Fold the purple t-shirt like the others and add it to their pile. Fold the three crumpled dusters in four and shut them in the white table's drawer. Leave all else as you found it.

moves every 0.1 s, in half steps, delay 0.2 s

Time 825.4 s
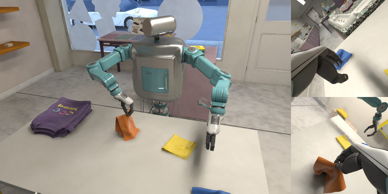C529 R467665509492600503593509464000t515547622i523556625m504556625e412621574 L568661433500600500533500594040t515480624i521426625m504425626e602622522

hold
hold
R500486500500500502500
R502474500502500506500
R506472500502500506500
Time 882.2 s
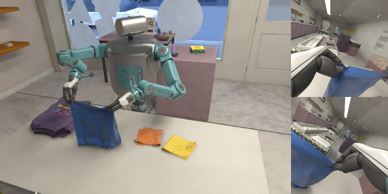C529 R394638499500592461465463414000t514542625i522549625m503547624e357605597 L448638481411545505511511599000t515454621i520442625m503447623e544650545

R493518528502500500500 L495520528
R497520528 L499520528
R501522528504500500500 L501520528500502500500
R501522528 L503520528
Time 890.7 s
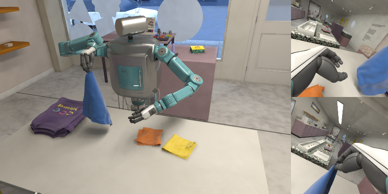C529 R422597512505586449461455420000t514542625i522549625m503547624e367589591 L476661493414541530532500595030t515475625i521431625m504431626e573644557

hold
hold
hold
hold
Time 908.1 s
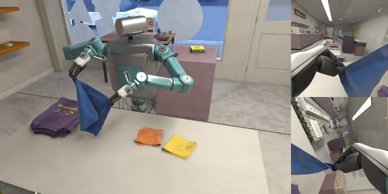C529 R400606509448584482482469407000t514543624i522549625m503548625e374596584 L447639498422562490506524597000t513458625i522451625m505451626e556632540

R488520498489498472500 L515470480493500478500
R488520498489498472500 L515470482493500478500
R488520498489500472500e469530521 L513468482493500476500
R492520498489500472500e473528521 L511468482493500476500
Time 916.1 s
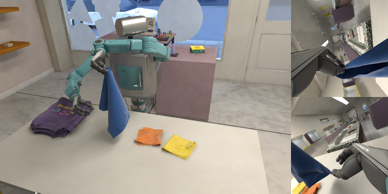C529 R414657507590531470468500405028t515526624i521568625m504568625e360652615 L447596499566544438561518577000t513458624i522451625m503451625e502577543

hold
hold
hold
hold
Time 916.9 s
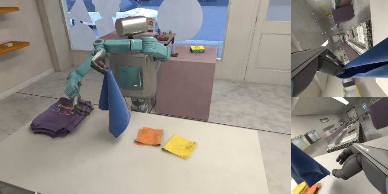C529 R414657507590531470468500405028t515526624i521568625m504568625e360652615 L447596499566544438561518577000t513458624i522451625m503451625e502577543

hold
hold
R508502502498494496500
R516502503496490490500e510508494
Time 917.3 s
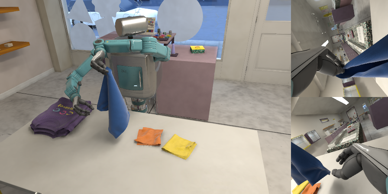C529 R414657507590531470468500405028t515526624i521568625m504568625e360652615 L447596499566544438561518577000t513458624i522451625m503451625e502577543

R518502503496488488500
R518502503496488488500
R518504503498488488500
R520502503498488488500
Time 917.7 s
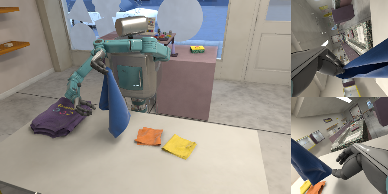C529 R417657508594524476475500403028t515526624i521568625m504568625e362653614 L447596499566544438561518577000t513458624i522451625m503451625e502577543

R520500501496490490500
R522502497498492492500
R524502495498494492500
R524500495498494492500
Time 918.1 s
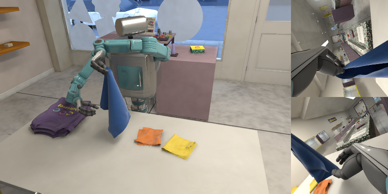C529 R422658509597515484483500401028t515526624i521568625m504568625e369658612 L447596499566544438561518577000t513458624i522451625m503451625e502577543

R522502495498494492500
R520502495500494492500
R514500496
hold
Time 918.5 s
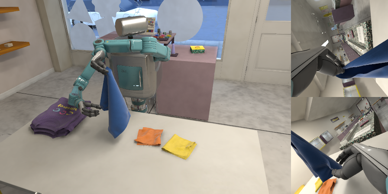C529 R427658508599509488488500401028t515526624i521568625m504568625e374661609 L447596499566544438561518577000t513458624i522451625m503451625e502577543

R500500500
Rt500502500i500499500m500498500
Rt501504500m500499500
Rt501513497i500493499m500496499
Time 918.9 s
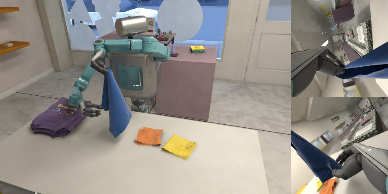C529 R428657507599509488488501401027t515526624i521568625m504568625e374661608 L447596499566544438561518577000t513458624i522451625m503451625e502577543

Rt500501500i500501500m500499500
Rt501508498i500496499m500497499
Rt500496502i500501501m500499501
Rt500503500i500497500m500499500
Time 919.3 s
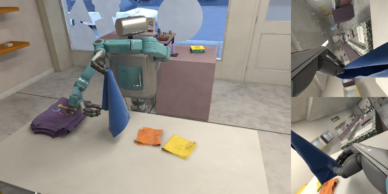C529 R428658507599509488488501401016t516534623i521564624m504565625e374661608 L447596499566544438561518577000t513458624i522451625m503451625e502577543

Rt501514495i500490497m500495498
Rt500500501i500497500m500497500
Rt500501500m500499500
Rt499491503i500505502m500501501
Ri500502501m500500501
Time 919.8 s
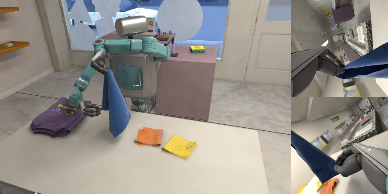C529 R428658507599509488488501401004t516541621i521558623m504562624e374661608 L447596499566544438561518577000t513458624i522451625m503451625e502577543

Rt500499501i500499501m500498501
Rt500503500i500498500m500499500
Rt501513496i500492497m500496498
Rt500503499i500497499m500498499
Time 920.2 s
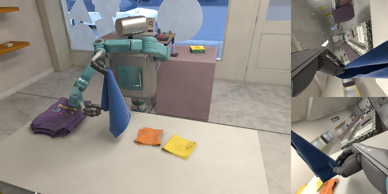C529 R428658507599509488488501401013t515534624i521561626m504561626e374661608 L447596499566544438561518577000t513458624i522451625m503451625e502577543

Rt500500501i500499501m500498501
Rt500496501i500503501m500501501
Rt501510497i500494498m500497499
Rt500501500i500498500m500499500
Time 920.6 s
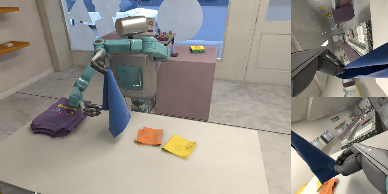C529 R428658507599509488488501401004t515539623i521557625m504559625e374661608 L447596499566544438561518577000t513458624i522451625m503451625e502577543

Rt501509497i500493498m500496499
Rt502515494i499489496m500494498
Rt499498502i500499501m500497501
Rt499497502i500499501m500497501
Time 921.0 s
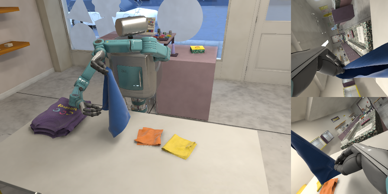C529 R428658507599509488488501401000t516543622i521554624m504557625e374661608 L447596499566544438561518577000t513458624i522451625m503451625e502577543

Rt500498503i500497501m500498502
Rt501502501i500495500m500495500
Rt501504500i500494499m500495500
Rt501505499
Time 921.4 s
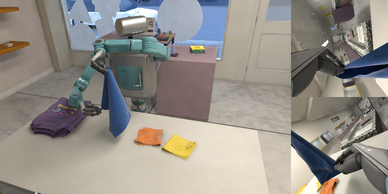C529 R428658507599509488488501401000t514542624i521554626m504553625e374661608 L447596499566544438561518577000t513458624i522451625m503451625e502577543

Rt502515494i499488495m500495497
Rt504528487i498480491m501491494
Rt505536481i497476487m501489493
hold
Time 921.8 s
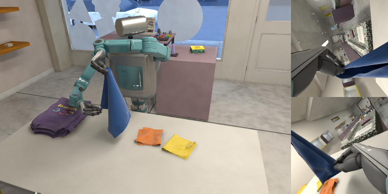C529 R428658507599509488488501401000t514543625i521551626m504549626e374661608 L447596499566544438561518577000t513458624i522451625m503451625e502577543

Rt506533482
hold
hold
hold
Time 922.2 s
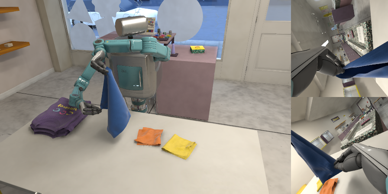C529 R428658507599509488488501401000t515545624i522550626m507548625e374661608 L447596499566544438561518577000t513458624i522451625m503451625e502577543

hold
hold
hold
hold
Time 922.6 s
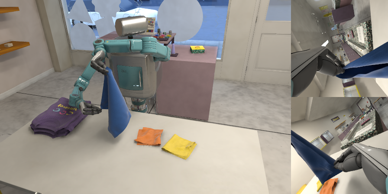C529 R428658507599509488488501401000t515545624i522550626m507548625e374661608 L447596499566544438561518577000t513458624i522451625m503451625e502577543

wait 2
R490492500500504510500 L504504492504500510500
R478484499499508518500 L510506486507500518500
R472480497499508522500 L515508484507500522500
R472480499499508522500 L515508484507500524500m502513493
R472480499499510524500 L513508484509500524500
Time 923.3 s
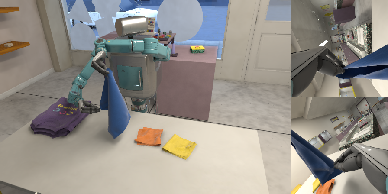C529 R424655507597519484484499401000t515545624i522550626m507548625e369656609 L448598497560553440559521578000t513458624i522451625m503451625e506578541

R474480499501510524500e458454503 L513508484509500524500
R474478497501508522500e464454499 L513510484509500522500
R474478495499508522500e470458499 L513512484509500522500
R476478497499508522500 L510510486507500524500
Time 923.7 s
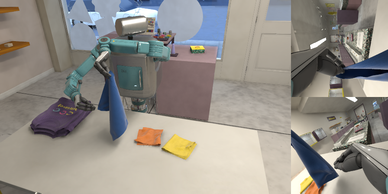C529 R419652507592533478478496402000t515545624i522550626m507548625e362650610 L450600494551565444555525580000t513458624i522452625m503452626e511581539

R478478497501508522500t501513494i499490496m497497499 L510512486507500524500e530510491
R480478497501508522500t500509495i499493497m496499499 L511512484507500522500
R480478497499508524500t500504497i499497498m497501500 L511512484509500522500
R480478495499508524500t500501498i499499499m499502500 L510514486509500524500
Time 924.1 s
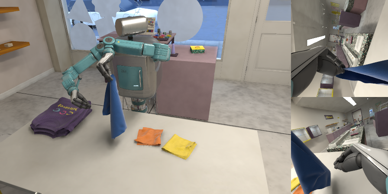C529 R413648505584548473473493404000t515545624i523551626m506549625e357641610 L452603491539576448550530581000t513458624i522452625m503452626e517584536

R478476495501510522500t500500499i500499500 L510514486509498524500
R480476495501510522500 L508514486509500524500
R480476495499508522500 L506516486507500524500
R482474495499508522500 L508516486507500522500
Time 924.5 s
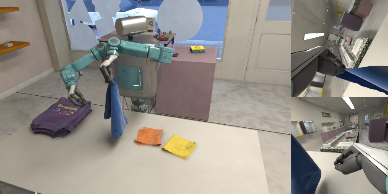C529 R408643504571563467468487406000t514544623i522552626m504550625e354634609 L454606488523586455544532584000t513458624i522452625m503452626e525589534

R482474495499508524500 L506516486509500522500
R484476495501508524500 L506516486509500524500
R486476496501510522500 L506518486509500524500
R486474494499510522500m500499500 L506518488507500524500
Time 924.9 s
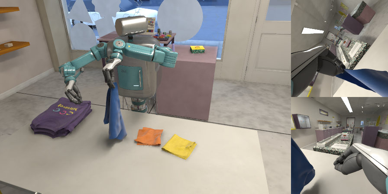C529 R404639503559572464466482408000t514543623i523552626m504551625e354631607 L455610485510591460539534586000t513458624i522452625m503452626e529593533

R486474494499508522500 L504518488507500524500
R486474494501508522500t500502500i499498499 L504518488509500522500
R486474494501508524500 L502520488509500522500e526520501
R488474494499508524500 L502522488509498524500
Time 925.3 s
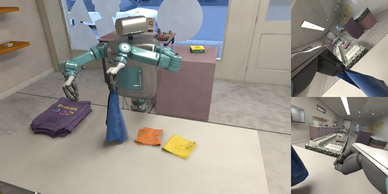C529 R400633502542582460463476411000t514543623i522551626m503550625e354625603 L455614483492594466532535588000t513457624i522452625m503451626e536600532

R488474494499510522500 L502520488509500524500
R490474492499510522500 L502520488507500524500t507465482
R490472492501508522500 L502522488507500524500
R490474492501508524500 L500522488509500524500m502513492
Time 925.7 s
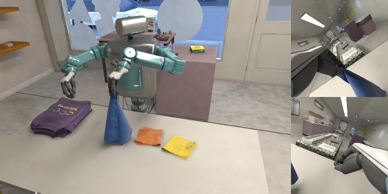C529 R396627500525587458461469413000t514543623i522552626m503550625e356620600 L455618480475593472526534591000t513457624i522452625m503451626e541605532

R490476494499508522500e509470484 L500520490507500522500i496523488
R494484496500506514500 L500514494506500514500m502514492
hold
Rm501499499
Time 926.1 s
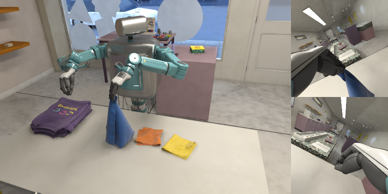C529 R394623499510590457462464415000t514543623i522552626m503550625e358615597 L455622479462590477521533592000t513457624i522452625m505451626e545610533

hold
hold
Rm500499500
hold
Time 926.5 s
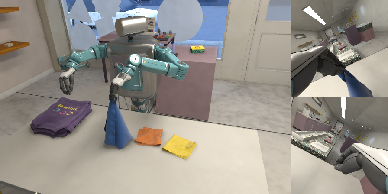C529 R394623499509590457461464415000t514543623i522552626m504550625e358614596 L454623478461589477521532592000t513457625i522452625m504452626e545611533

hold
hold
hold
hold
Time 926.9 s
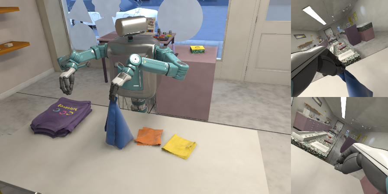C529 R394623499509590457461464415000t514543623i522552626m504550625e358614596 L454623478461589477521532592000t513457625i522452625m504452626e545611533

hold
hold
hold
hold
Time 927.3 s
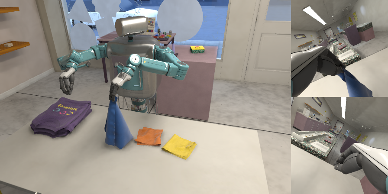C529 R394623499509590457461464415000t514543623i522552626m504550625e358614596 L454623478461589477521532592000t513457625i522452625m504452626e545611533

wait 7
R502512504500498490500 L498490506496500490500
R504522506501496480500t500500499i500499500m500500499 L494480510493500480500
R502528508499496476500t500495500i501505500m500504500 L492476514491498476500
R502528508499496478500t500494500i501505500 L492478514491498474500
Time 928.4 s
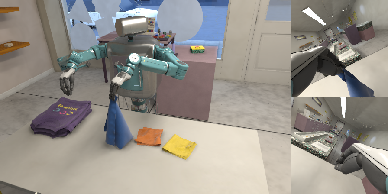C529 R395625499516589458460467415000t514543623i522552626m504550625e357616598 L454621479468591475523533591000t513457624i522452625m504452626e543608532

R504528508501496478500t500490501i501509501m500508501 L494478514491500474500
R504526508501496476500t500495500i499505500m500504500 L494476512491500476500e472466499
R504526506499496476500t501494501i499505500m500506500 L494478512491500476500e476464501
R504528506499498478500t501498500i499502499 L494478514491500476500
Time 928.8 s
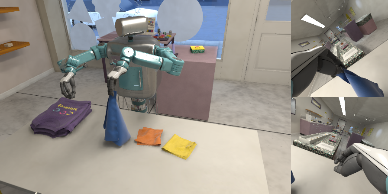C529 R396630501530586458458472414007t514536624i523558626m504556625e355620601 L454616482483594469528535590000t513457624i522452625m504451626e538604532

R506528508499498478500t501496501i500504500m500505500 L494478514491500476500
R506528508501496476500 L492478512493500476500
R504528508501496476500t500496500i500503500m500504500 L492478512493500476500
R504528506499496478500t500498500i499502499 L492480514491500474500
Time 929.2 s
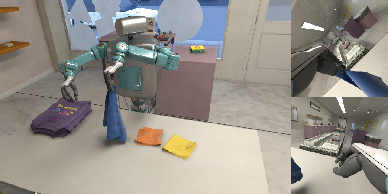C529 R398636503547578459455481413016t515531624i522563626m504562625e353627606 L453611484502593462535535587000t513457624i522452625m504452626e531595532

R508528506499494478500t500498500m500503500 L491482516489500474500
R508528506499492478500t500498500i499502500m500502500 L491486518489500472500
R510528506497490478500 L489488518491500472500
R512528506497490478500t501498500i500502500m500502500 L489488518491500472500
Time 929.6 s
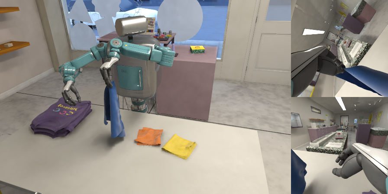C529 R400642504561569461457487411021t515529624i521565625m504565625e352632610 L452607487519587455542534584000t513457624i522452625m504452626e524590533

R512528506499490478500 L489488520491502472500
R512528506499490476500t500498500i500502500m500502500 L489488520491502472500
R514528508499490476500t500499500 L489488518489500472500e465472515
R512528506497490478500t500498500i500502500m500501500e502516510 L489490518489500470500
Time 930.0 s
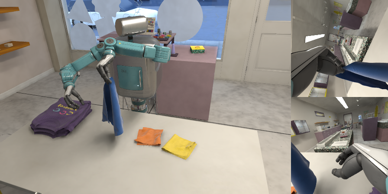C529 R403647506573558464461492408025t515527624i521566625m504567625e353636612 L450605491534580450548531582000t513457624i522452625m504452626e518587535

R512528506497490478500m500501500 L489490518491500470500
R512528506499492478500t500498500i500502500m500502500 L489490520491500472500
R514528506499492478500 L491490520489500472500
R514528506497490478500t500498500i500502500m500502500 L491490518489500472500
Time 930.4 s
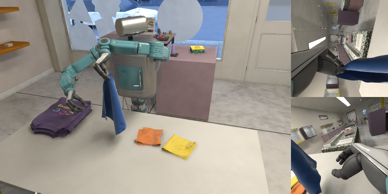C529 R406652507584544469467496406028t515525624i521568625m504568625e353640615 L449602494550566445554526580000t513457624i522451625m504452626e511582538

R512528504497490478500 L491490518491500472500
R512526504499492478500 L491492518491500474500
R508516504498494486500 L494496510495500484500
L498498502498500494500
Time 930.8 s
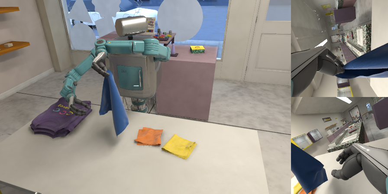C529 R409658509593527475474500404032t515523624i521571625m504570625e359651616 L447599498563548439560519578000t513457624i522451625m504452626e503578542

R502500500500500500500
hold
hold
hold
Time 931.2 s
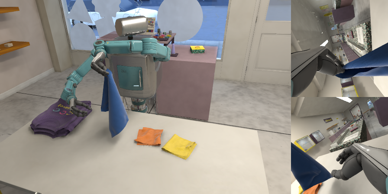C529 R409659509594525475475500403032t515523624i521571625m504571625e360652616 L447599499565546439560518578000t513457624i522451625m504452626e503578542

hold
hold
hold
hold
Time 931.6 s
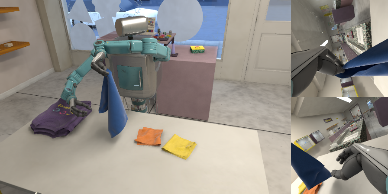C529 R409659509594525475475500403032t515523624i521571625m504571625e360652616 L447599499565546439560518578000t513457624i522451625m504452626e503578542

hold
hold
hold
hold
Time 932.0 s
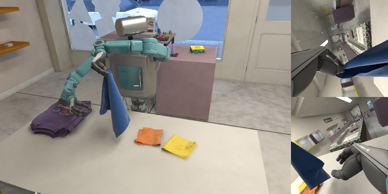C529 R409659509594525475475500403032t515523624i521571625m504571625e360652616 L447599499565546439560518578000t513457624i522451625m504452626e503578542

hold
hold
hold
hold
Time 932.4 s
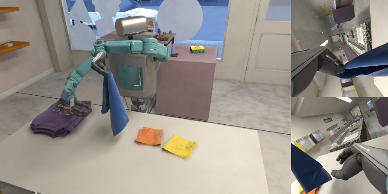C529 R409659509594525475474500403032t515523624i521571625m504571625e360652616 L447599499565546439560518578000t513457624i522451625m504452626e503578542

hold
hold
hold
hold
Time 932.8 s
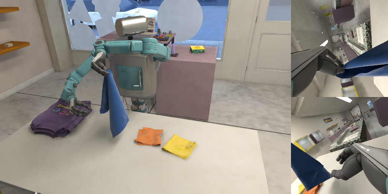C529 R409659509594525475474500403032t515523624i521571625m504571625e360652616 L447599499565546439560518578000t513457624i522451625m504452626e503578542

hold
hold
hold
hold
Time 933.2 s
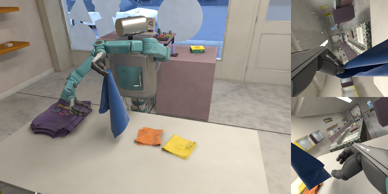C529 R409659509594525475475500403032t515523624i521571625m504571625e360652616 L447599499565546439560518578000t513457624i522451625m504452626e503578542

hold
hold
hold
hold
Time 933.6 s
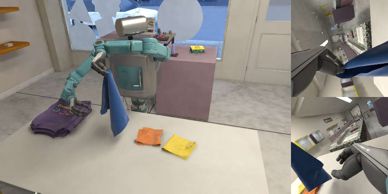C529 R409659509594525475475500403032t515523624i521571625m504571625e360652616 L447599499565546439560518578000t513457624i522451625m504452626e503578542

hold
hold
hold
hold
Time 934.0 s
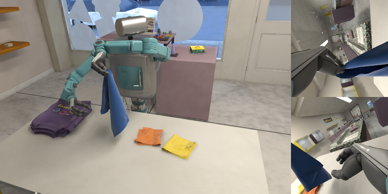C529 R409659509594525475475500403032t515523624i521571625m504571625e360652616 L447599499565546439560518578000t513457624i522451625m504452626e503578542

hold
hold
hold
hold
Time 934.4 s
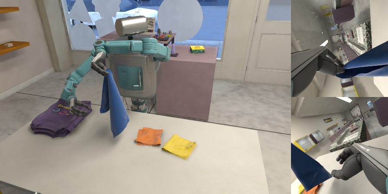C529 R409659509594525475475500403032t515523624i521571625m504571625e360652616 L447599499565546439560518578000t513457624i522451625m504452626e503578542

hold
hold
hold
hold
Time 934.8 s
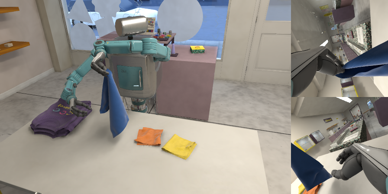C529 R409659509594525475475500403032t515523624i521571625m504571625e360652616 L447599499565546439560518578000t513457624i522451625m504452626e503578542

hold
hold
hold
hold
